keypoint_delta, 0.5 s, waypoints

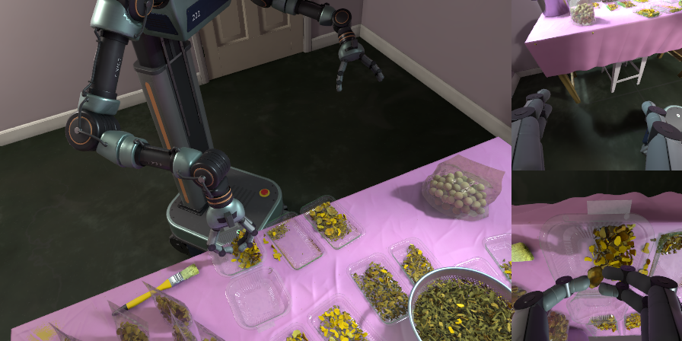R -129 830 552, 13 95 -28, 91 0 42, 13, tips 0 -17 129, 12 15 131, -12 9 131. L 288 820 1218, 18 60 -78, -98 13 -13, 126, tips 0 75 145, 12 -74 147, -12 -74 147. Camera 1613, -7 71 70, 100 10 0

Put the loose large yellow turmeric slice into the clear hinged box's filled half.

R501517500504503514482503502t500502499i500498499m500499499 L500500500500500500500500500
